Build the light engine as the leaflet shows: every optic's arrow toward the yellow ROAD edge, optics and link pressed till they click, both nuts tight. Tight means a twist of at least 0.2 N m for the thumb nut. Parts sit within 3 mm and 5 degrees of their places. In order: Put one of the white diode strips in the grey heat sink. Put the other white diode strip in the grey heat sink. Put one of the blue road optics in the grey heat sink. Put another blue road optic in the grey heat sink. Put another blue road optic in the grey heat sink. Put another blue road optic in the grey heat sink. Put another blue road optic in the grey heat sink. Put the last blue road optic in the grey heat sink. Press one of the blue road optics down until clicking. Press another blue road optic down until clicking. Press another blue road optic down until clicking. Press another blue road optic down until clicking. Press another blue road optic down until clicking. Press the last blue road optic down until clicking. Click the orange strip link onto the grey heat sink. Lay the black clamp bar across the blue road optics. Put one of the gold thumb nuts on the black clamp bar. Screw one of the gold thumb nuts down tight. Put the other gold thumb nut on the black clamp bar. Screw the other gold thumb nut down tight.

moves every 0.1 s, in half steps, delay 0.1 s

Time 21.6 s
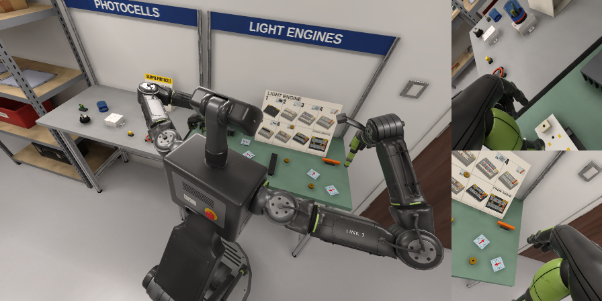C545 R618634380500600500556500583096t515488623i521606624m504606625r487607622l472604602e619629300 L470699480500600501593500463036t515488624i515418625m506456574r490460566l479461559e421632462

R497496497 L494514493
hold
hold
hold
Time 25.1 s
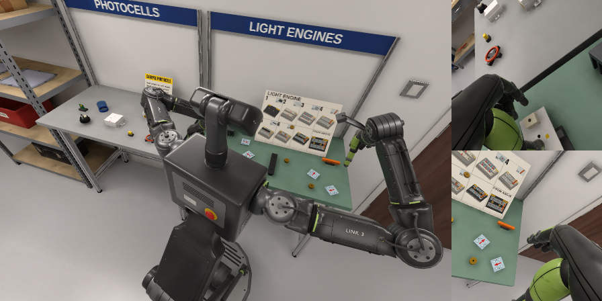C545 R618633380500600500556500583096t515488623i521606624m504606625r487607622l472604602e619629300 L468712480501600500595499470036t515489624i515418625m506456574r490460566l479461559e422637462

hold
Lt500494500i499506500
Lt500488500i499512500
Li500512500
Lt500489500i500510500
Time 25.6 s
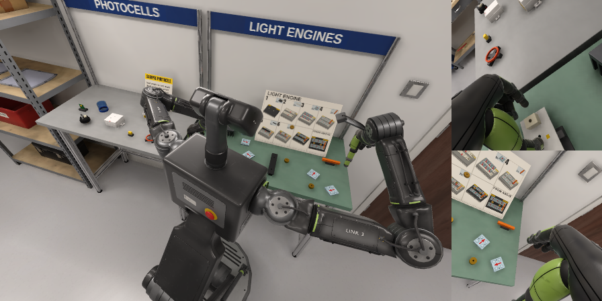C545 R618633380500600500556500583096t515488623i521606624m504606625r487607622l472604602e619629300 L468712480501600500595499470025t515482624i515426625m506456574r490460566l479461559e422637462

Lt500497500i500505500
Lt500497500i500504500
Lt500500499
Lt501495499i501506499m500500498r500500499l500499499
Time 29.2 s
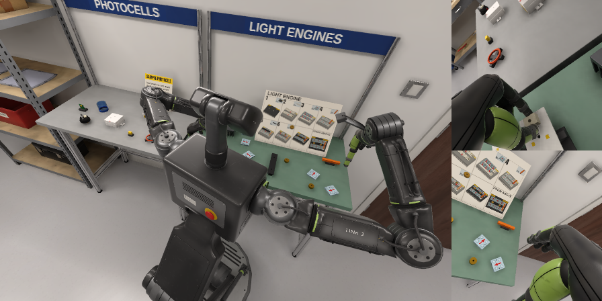C545 R618633380500600500556500583096t515488623i521606624m504606625r487607622l472604602e619629299 L468708480501600500595499470004t515467624i516441625m506455563r490457556l478458551e421635462

L499476497e494490498
L499492497e498498499
hold
hold
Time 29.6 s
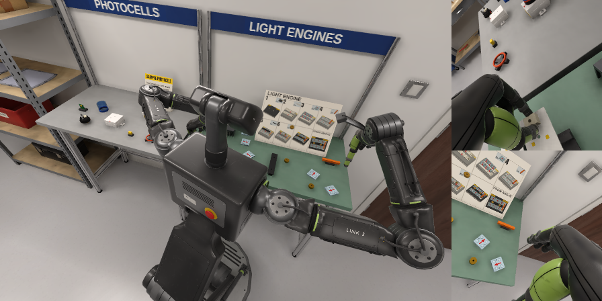C545 R618634380500600500556500583096t515488623i521606624m504606625r487607622l472604602e619629299 L468704480501600500595499470004t515467624i516441625m506455563r490457556l478458551e421633461

L498488499
L498480499
L499484497
L499492497
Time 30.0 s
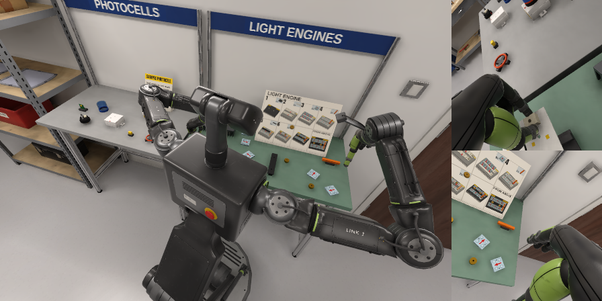C545 R618633380500600500556500583096t515488623i521606624m504606625r487607622l472604602e619629299 L468702480501600500595499470004t515467624i516441625m506455563r490457556l478458551e420633461

hold
hold
B500500499
B498503492
B494509479
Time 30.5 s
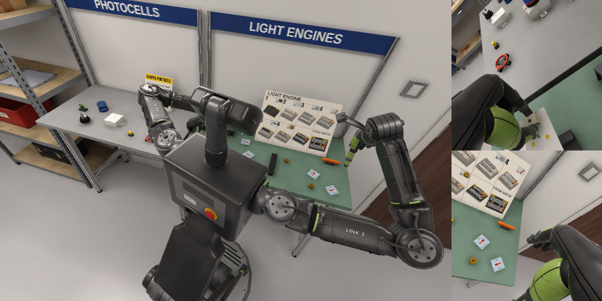C545 R618633380500600500556500583096t515488623i521606624m504606625r487607622l472604602e619629299 L468701480501600500595499470004t515467624i516441625m506455563r490457556l478458551e420633461

B489515464
B485520451
B482524441
B481527434
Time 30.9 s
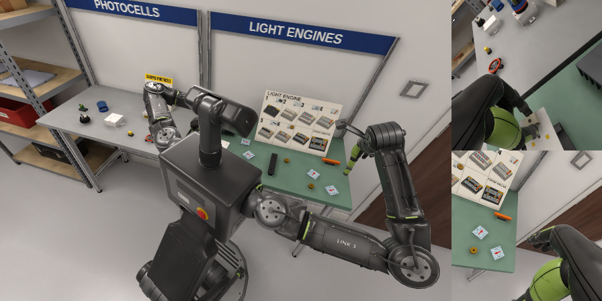C545 R611633364500600500566500575096t515488623i521606624m504606625r487607622l472604602e599629281 L475701482501600500591499459004t515467624i516441625m506455563r490457556l478458551e426633471

B480529430
B480529429
L499500502 B481527432
B483525439
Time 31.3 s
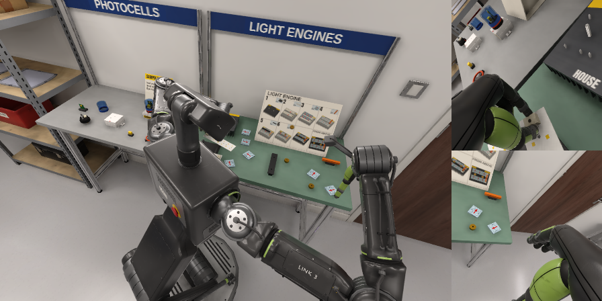C545 R598633343500600500579500562096t515488623i521606624m504606625r487607622l472604602e575629266 L486701484501600500582499443004t515467624i516441625m506455563r490457556l478458551e435633481

B486521449
B489516461
B493510475
B497504490
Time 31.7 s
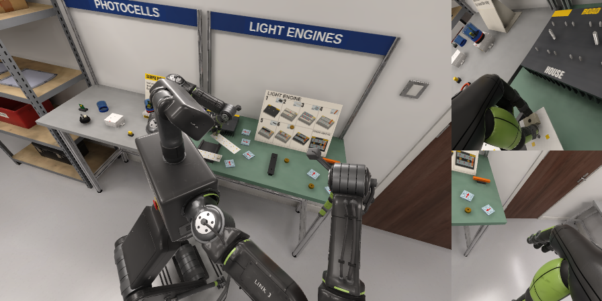C545 R584633327500600500588500548096t515488623i521606624m504606625r487607622l472604602e549629254 L496701484501600500572499430004t515467624i516441625m506455563r490457556l478458551e446633489

Lt502485495
hold
hold
hold
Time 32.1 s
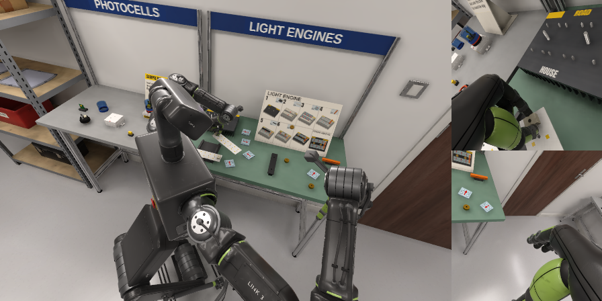C545 R583634325500600500588500547096t515488623i521606624m504606625r487607622l472604602e546629253 L498701484501600500570499429004t515467624i516441625m506455563r490457556l478458551e447633489

hold
hold
hold
hold
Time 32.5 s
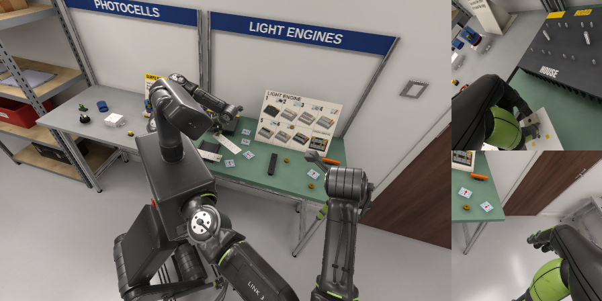C545 R583633325500600500588500547096t515488623i521606624m504606625r487607622l472604602e546629253 L497701484501600500570499429004t515467624i516441625m506455563r490457556l478458551e447633489

hold
L508488521500514500500
L521476544499530497500
L530466563499544497500
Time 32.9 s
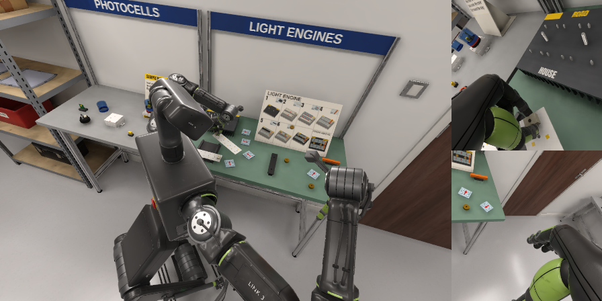C545 R583634325500600500588500547096t515488623i521606624m504606625r487607622l472604602e546629253 L499700486500600500567499426004t515467624i516441625m506455563r490457556l478458551e446632489

L535464576499554497500
L536472578499560497500
L536484574499560497500
L531492570499560497500e473500497
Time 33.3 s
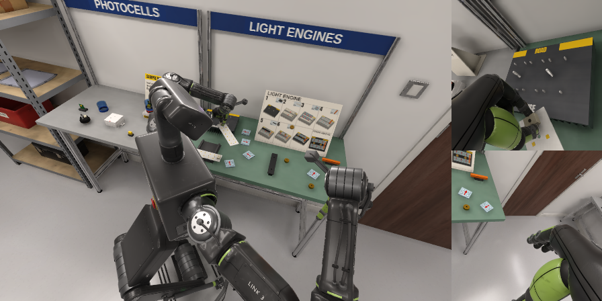C545 R583633325500600500588500547096t515488623i521606624m504606625r487607622l472604602e546629253 L507694503501600497529497404004t515467624i516441625m506455563r490457556l478458551e438632489

L529496565499560497500
L525496559499560497500
L522498555501560498500
L518498549501560498500
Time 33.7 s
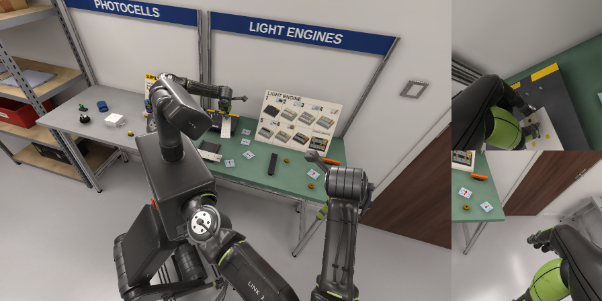C545 R583633325500600500588500547096t515488623i521606624m504606625r487607622l472604602e546629253 L514693517499600495485495401004t515467624i516441625m506455563r490457556l478458551e433633489

L515498546498560499500
L513498540498560499500
L511498535499560497500
L507498529498560499500
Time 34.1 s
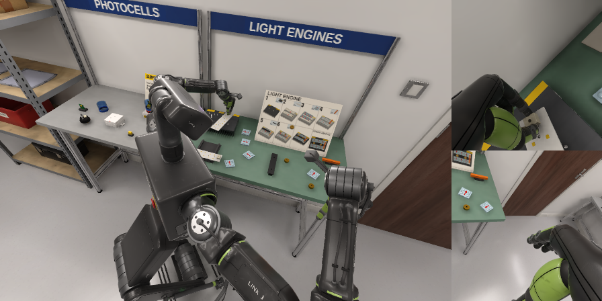C545 R583633325500600500588500547096t515488623i521606624m504606625r487607622l472604602e546629253 L517693526497600495448494415004t515467624i516441625m506455563r490457556l478458551e431634488

L504496526498560499500e506498501
L502496520498562499500e513494501
L497496516500560500500e514500502
L493498510500560500500
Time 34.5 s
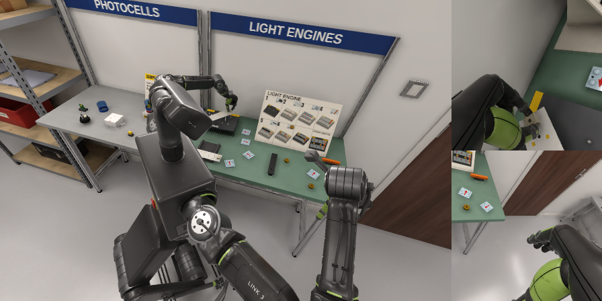C545 R583633325500600500588500547096t515488623i521606624m504606625r487607622l472604602e546629253 L518693532494600495413492452004t515467624i516441625m506455563r490457556l478458551e433634489

L491498507500560500500
L488498503502562501500
L486498498501560503500
L485502494501556503500
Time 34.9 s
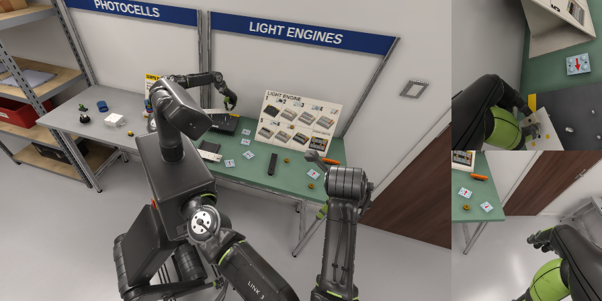C545 R583633325500600500588500547096t515488623i521606624m504606625r487607622l472604602e546629253 L517693534492600498401492489004t515467624i516441625m506455563r490457556l478458551e437636489

L484504491500550500500
L488502493500530500500
hold
hold
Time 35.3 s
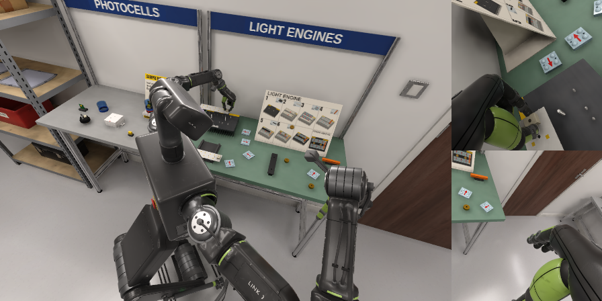C545 R583633325500600500588500547096t515488623i521606624m504606625r487607622l472604602e546629253 L514694533491600501403491523004t515467624i516441625m506455563r490457556l478458551e441638490

hold
L515502496501500503500
L531506489
L539508486500500504500
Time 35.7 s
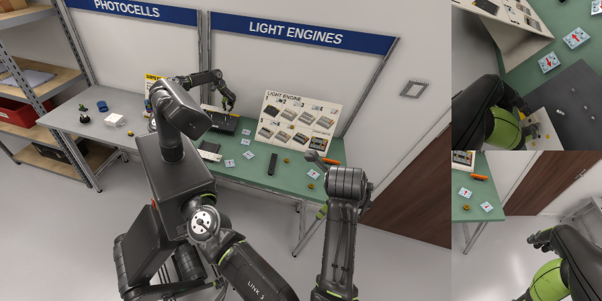C545 R583633325500600500588500547096t515488623i521606624m504606625r487607622l472604602e546629253 L515695533490600501403490523004t515467624i516441625m506455563r490457556l478458551e443638490

L539508484
L537508485501500503500
L531508489503500503500
L517516492
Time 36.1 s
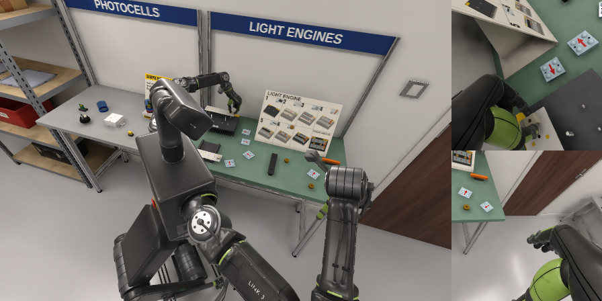C545 R583633325500600500588500547096t515488623i521606624m504606625r487607622l472604602e546629253 L524697530488599501404488523004t515467624i516441625m506455563r490457556l478458551e450638490

L503524497e508504497
L498516499
L498504499
hold
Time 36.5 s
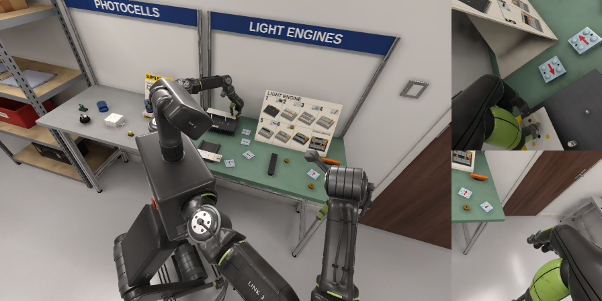C545 R583633325500600500588500547096t515488623i521606624m504606625r487607622l472604602e546629253 L526701530487599502404487523004t515467624i516441625m506455563r490457556l478458551e453639489

hold
hold
hold
L499496497
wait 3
L499496497499500497500
L499496497500502496500
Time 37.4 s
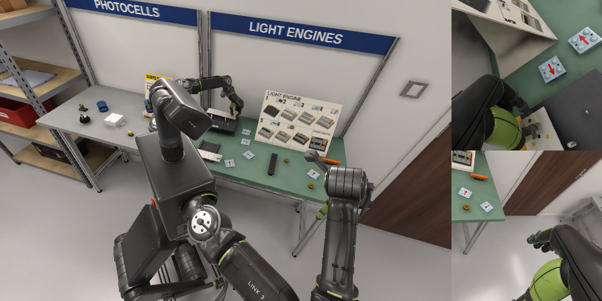C545 R583633325500600500588500547096t515488623i521606624m504606625r487607622l472604602e546629253 L526701529487599502404487523004t515467624i516441625m506455563r490457556l478458551e453639489

L498502499
L498508499
L498510499
L496508498499500497500
